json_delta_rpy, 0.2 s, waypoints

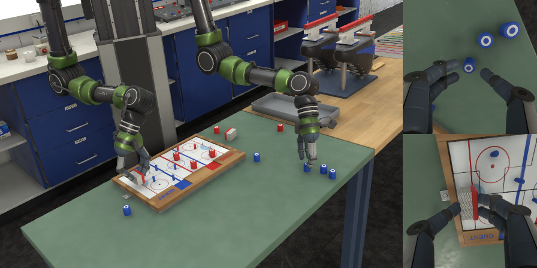R 352 -94 65, -3 3 -100, -45 89 4, 21, tips 0 -20 145, 12 18 146, -12 17 147. L 488 429 46, -6 2 -100, 97 -25 -6, 31, tips 0 24 146, 12 -24 146, -12 -24 146. Base. Camera 1386 -126 693, -86 21 -46, 29 95 -10

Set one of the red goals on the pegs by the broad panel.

{"right": {"position": {"x": 0.0, "y": 0.0, "z": -6.0}, "rotation": {"roll": -0.6, "pitch": 0.3, "yaw": 0.3}, "grip": 0.05, "thumb": {"thumb_x": 0.0, "thumb_y": 10.0, "thumb_z": -3.3}, "index": {"index_x": 0.0, "index_y": -7.8, "index_z": -2.7}, "middle": {"middle_x": 0.0, "middle_y": -9.0, "middle_z": -2.9}}, "left": {"position": {"x": 0.0, "y": 0.0, "z": -12.0}, "grip": 0.24, "thumb": {"thumb_x": 0.0, "thumb_y": -0.1, "thumb_z": 0.0}, "index": {"index_x": 0.0, "index_y": -0.6, "index_z": -0.1}, "middle": {"middle_x": 0.0, "middle_y": -0.1, "middle_z": -0.1}}}
